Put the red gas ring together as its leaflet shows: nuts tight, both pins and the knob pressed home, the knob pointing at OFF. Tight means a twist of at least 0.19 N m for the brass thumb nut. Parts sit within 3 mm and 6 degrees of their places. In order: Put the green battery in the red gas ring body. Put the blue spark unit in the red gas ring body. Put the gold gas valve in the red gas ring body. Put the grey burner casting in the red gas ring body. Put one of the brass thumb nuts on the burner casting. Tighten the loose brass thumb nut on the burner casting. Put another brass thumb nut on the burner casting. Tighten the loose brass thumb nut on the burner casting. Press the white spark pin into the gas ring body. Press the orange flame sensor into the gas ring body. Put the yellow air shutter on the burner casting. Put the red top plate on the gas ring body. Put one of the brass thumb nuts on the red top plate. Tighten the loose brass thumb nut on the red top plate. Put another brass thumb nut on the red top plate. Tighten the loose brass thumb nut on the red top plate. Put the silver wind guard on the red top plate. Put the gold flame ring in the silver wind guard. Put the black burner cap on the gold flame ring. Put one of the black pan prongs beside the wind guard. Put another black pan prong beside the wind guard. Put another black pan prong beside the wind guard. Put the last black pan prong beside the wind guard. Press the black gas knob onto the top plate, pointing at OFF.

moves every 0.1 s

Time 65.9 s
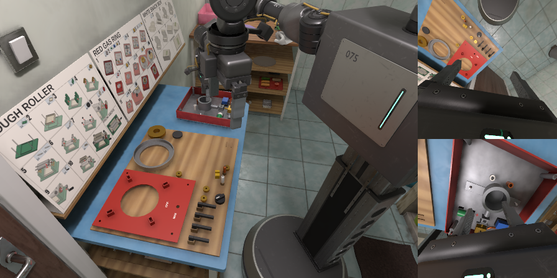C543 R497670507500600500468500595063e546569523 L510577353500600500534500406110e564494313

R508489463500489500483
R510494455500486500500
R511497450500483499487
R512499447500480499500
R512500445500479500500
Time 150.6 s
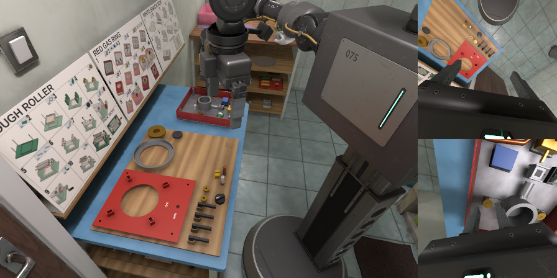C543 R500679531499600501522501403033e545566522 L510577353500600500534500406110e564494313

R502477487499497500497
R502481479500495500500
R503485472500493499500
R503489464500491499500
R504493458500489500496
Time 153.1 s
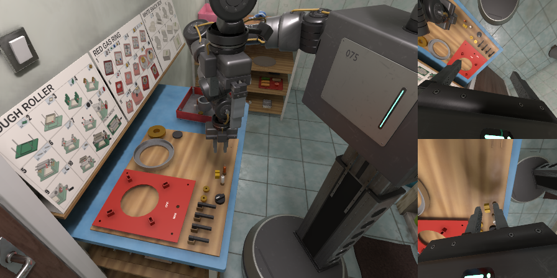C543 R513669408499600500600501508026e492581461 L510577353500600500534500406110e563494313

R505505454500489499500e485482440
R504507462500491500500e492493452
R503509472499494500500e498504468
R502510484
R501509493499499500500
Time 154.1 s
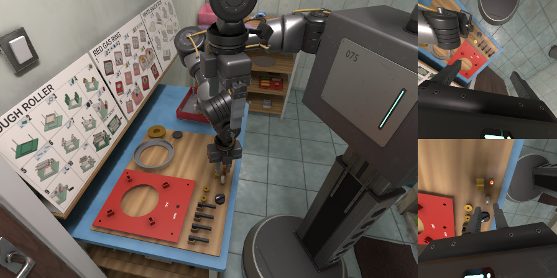C543 R515674390500600500598500522026e488580438 L510577352500600500534500406110e564494313

hold
hold
hold
hold
R501501499
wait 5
R500500500
hold
hold
R500509500
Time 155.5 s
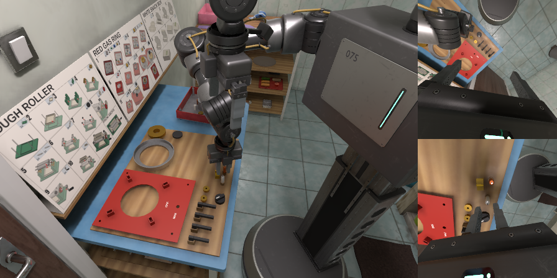C543 R515675390500600500598500522026e488580438 L510577352500600500534500406110e564494313

R500518500
R500524501
R500524500
R500519500
R501512500
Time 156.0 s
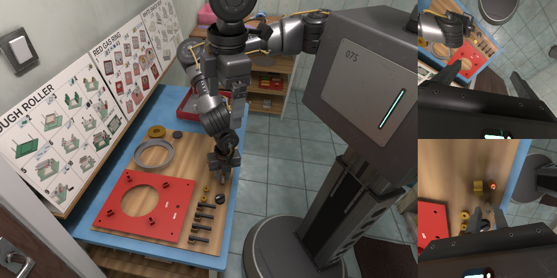C543 R515686390500600500598500522026e490589438 L509577352500600500534500406110e564494313

R501506500
hold
hold
R500500500501500500474
hold
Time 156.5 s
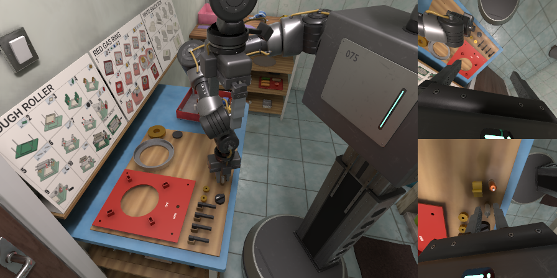C543 R515687390500600500598500521021e490590438 L510577352500600500534500406110e564494313

R500499500500500500500
hold
hold
hold
R500493500
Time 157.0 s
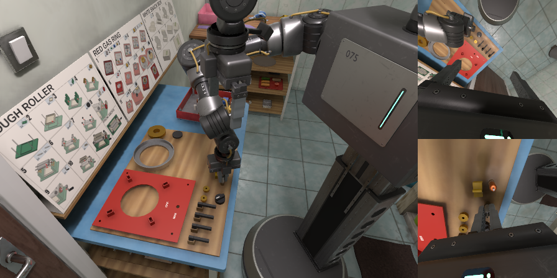C543 R515687390500600500598500521010e490590438 L510577352500600500534500406110e564494313

R500485500
R499476504
R498472509e496477509
R496474516e497477517
R495481521e499482523
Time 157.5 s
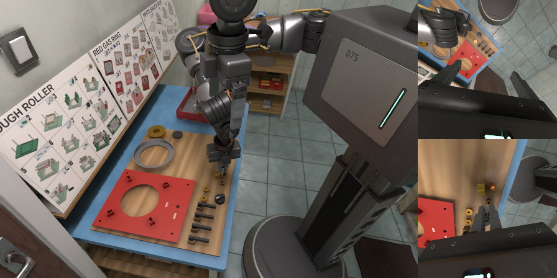C543 R514676394500600500598500522010e489580442 L510577352500600500534500406110e563494313

R495489519e501490521
R497494513e501494514
R498498506e500496507
hold
hold
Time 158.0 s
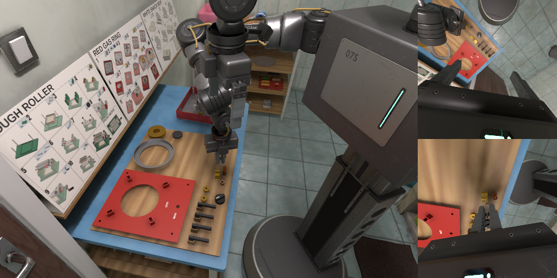C543 R512673400500600500598500521010e489577449 L510577352500600500534500406110e563494313

hold
R498497508500502500500
R496495517500504500500
R493495531500509500500
R490497542500514500500
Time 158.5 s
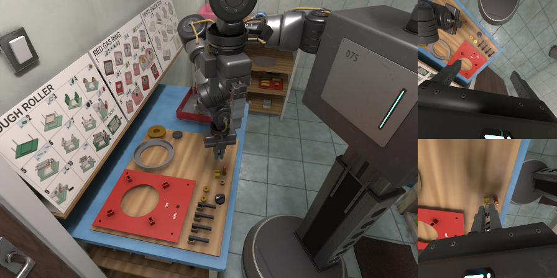C543 R510671406500600500599500515010e490576457 L510577352500600500534500406110e563494313

R487498550500519500500
R486499552500523500500
R486500553500526500500
R487500553500528500500e530492551
R487500553501529500500
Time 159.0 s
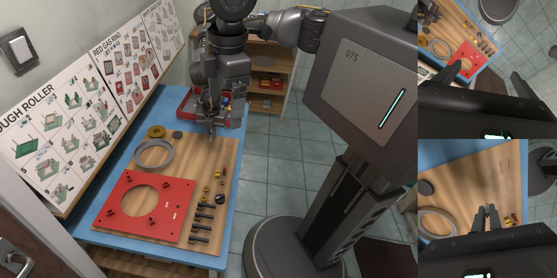C543 R503671434500600500596500472010e503573488 L510577353500600500534500406110e563494313

R486499552501530500500
R486500553500531500500
R486500553500532501500
R487500553501532500500
R486500553501532500500
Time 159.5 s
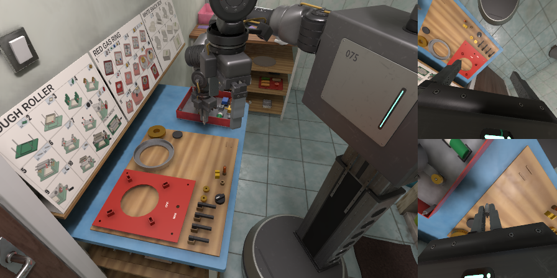C543 R495671462500600500564500424010e521571508 L510577353500600500534500406110e563494313

R486500552500531500500
R486500553500530501500
R486499553501528501500
R487500553501526500500
R487502551500523500500
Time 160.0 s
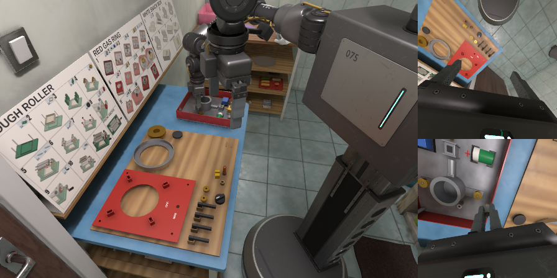C543 R488671491501600500516500401010e533570516 L510577353500600500534500406110e563494313

R487505547500519500500
R489508538501514500500
R493510529501510501500
R496510517501506501500e495500498
R498509508
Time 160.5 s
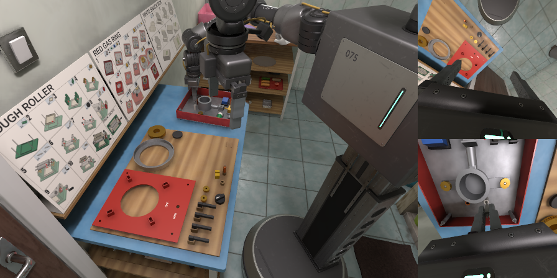C543 R483675509500600500491500400010e533571516 L509577353500600500534500406110e563494313

hold
R501502500500500500500
hold
hold
hold
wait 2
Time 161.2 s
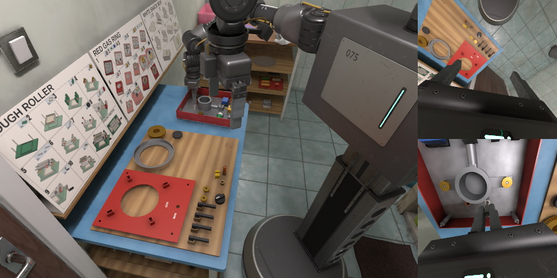C543 R483677510500600500491500400010e532571516 L510577353500600500534500406110e563494313

R500503500
R500507500
R500508500
R499507500
R500506500
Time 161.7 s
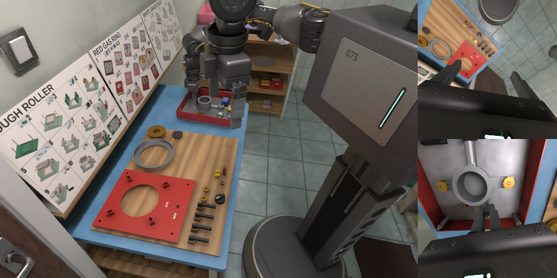C543 R482680510500600500491500400010e531572515 L510577353500600500534500406110e563494313

R500504499
R500502500
hold
hold
R500503500
R500505500
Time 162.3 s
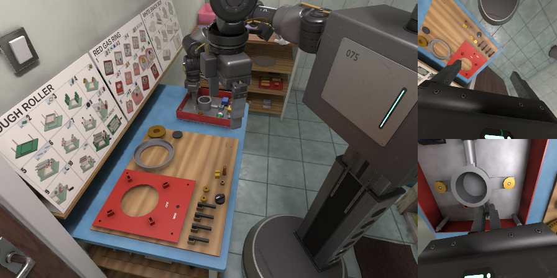C543 R482681510500600500491500400010e530573514 L510577352500600500534500406110e563494313

R500506500
R500506500
R500507500
R500508500
hold
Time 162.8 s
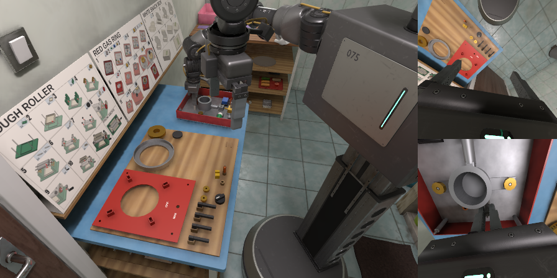C543 R482683510500600500491500400010e529574513 L510577352500600500534500406110e563494313

hold
R500501500
R500499500
R500498500
hold
hold
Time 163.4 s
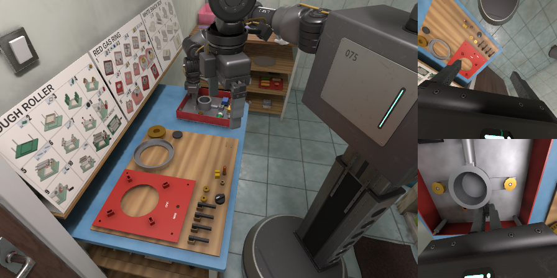C543 R482683510500600500491500400010e530574514 L509577353500600500534500406110e563494313

R500498500500500501514
R500498500500500500511
hold
R500498499500500500500
hold
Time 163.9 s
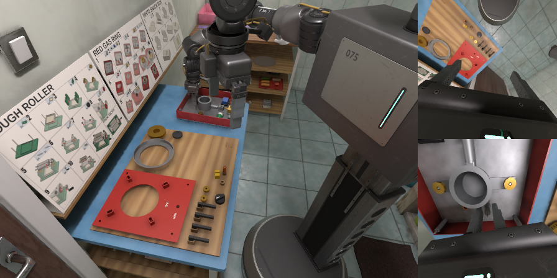C543 R482682510500600500491500400021e530573514 L510577352500600500534500406110e563494313

R500500500
hold
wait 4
R500491499
R500483499
R501477498
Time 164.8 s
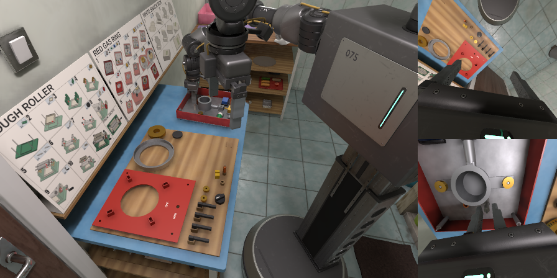C543 R482679510500600500491500400021e531572515 L509577353500600500534500406110e563494313

R503475496500499500500
R504476490500497500500
R506479482500495500500
R507484474500494500500
R510488468500492499503
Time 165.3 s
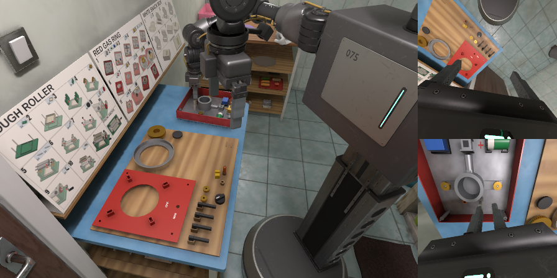C543 R485668503499600500497500400021e536569518 L510577353500600500534500406110e563494313

R512492460500490499500
R514496455500488500500
R516498451500485500500
R516499449500484499500e482499490
R516500449500483499500e477499486
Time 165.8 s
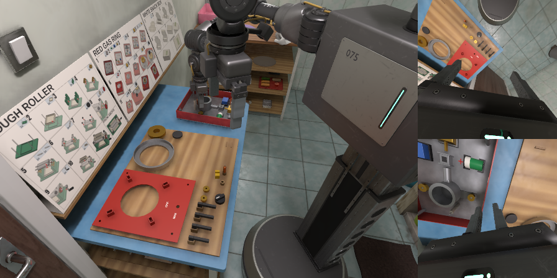C543 R492665479500600501521501402024e532569515 L510577353500600500534500406110e563494313

R515500449499482500500e476499484
R516500450499482500500
R515500451500482500500
R516500452500482499500
R516500451500482499500
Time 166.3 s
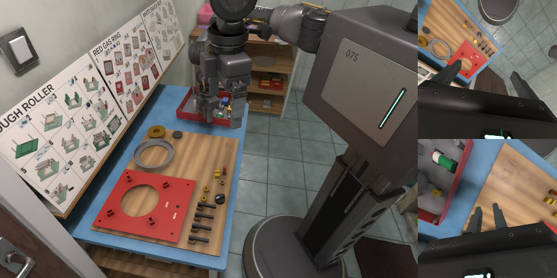C543 R501665453500600500552501415024e517570504 L510577353500600500534500406110e563494313

R515500451500482500500e465502463
R515500449499482500500e465503457
R516499449499482500500e466503453
R517500448500483500500e466505445
R516501450500485500500e470505443
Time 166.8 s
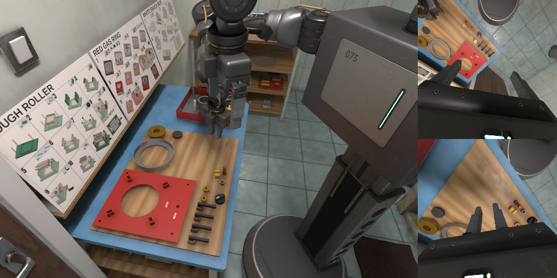C543 R509665426499600500577501436024e498572479 L510577353500600500534500406110e564494313

R515503452500487499500
R513506458500489499500e482506446
R511510464500491500500e485502452
R509514473499493500500e492505462
R506517481499495500500e496510476
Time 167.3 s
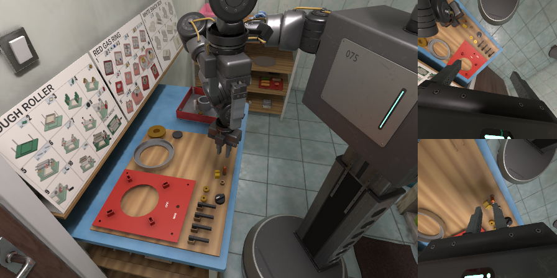C543 R516670405500600500588500452024e489574452 L510577352500600500534500406110e564494313

R504515490
R501511497
R501506500500500500500
hold
hold
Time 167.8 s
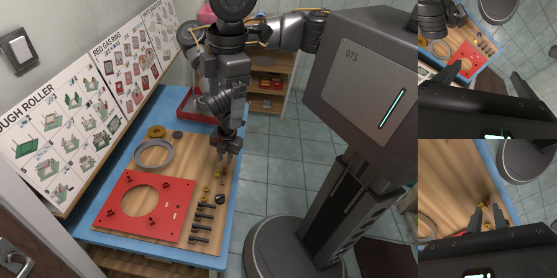C543 R517675402500600500589500454024e489578449 L510577353500600500534500406110e563494313

hold
hold
hold
hold
R501509499
R501518499
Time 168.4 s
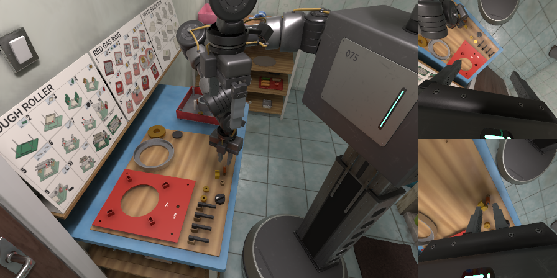C543 R517676402500600500589500454024e489579449 L510577352500600500534500406110e563494313

R501524499
R500524500
R500520500
R501513500
hold
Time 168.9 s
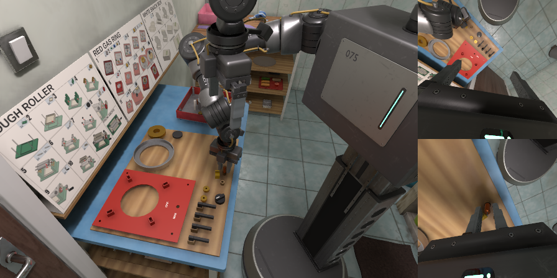C543 R517687402500600500589500454024e491588449 L509577353500600500534500406110e563494313

R500501500
hold
R500500500500500500475
hold
hold
hold
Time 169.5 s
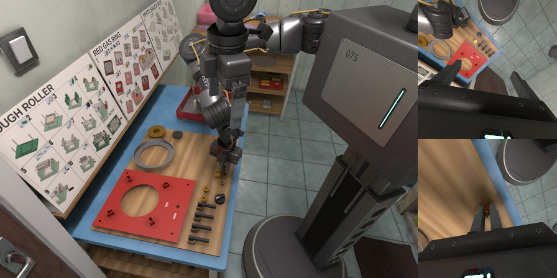C543 R517687402500600500589500454011e491588449 L510577352500600500534500406110e563494313

hold
hold
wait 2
R500493500
R500485500
R500477500
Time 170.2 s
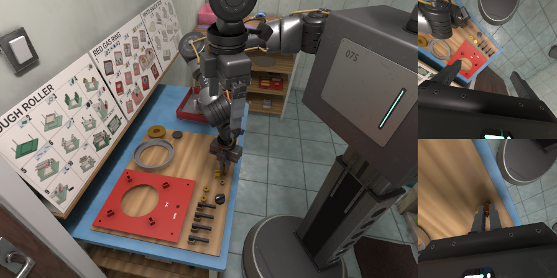C543 R517684402500600500589500454010e491586449 L510577352500600500534500406110e563494313

R500472501
R499466505e496471503
R498464510e497467510
R496471517
R495481521
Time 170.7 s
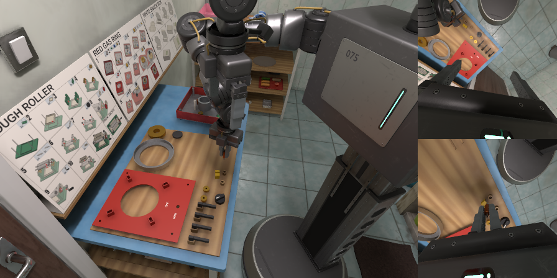C543 R516668406500600500589500454010e489573454 L510577352500600500534500406110e563494313

R496490518
R497495512
hold
hold
R500500499
